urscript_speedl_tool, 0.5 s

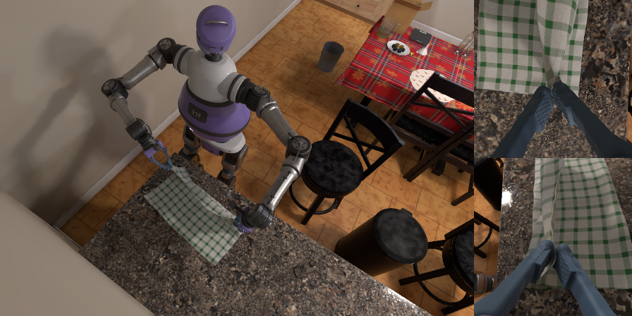R -189 1108 641, 63 64 -45, -74 31 -60, 1. L 121 1100 392, -27 94 22, 33 -12 94, 2. Camera 1249, 9 84 54, 99 -11 0

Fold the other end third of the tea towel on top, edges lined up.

speedl(in_tool([0.003, 0.004, -0.004, 0.01, -0.01, 0.01]), a=5) # right
rq_move(255) # right
speedl(in_tool([0.002, -0.006, 0.004, -0.01, 0.00, 0.00]), a=5) # left
rq_move(250) # left
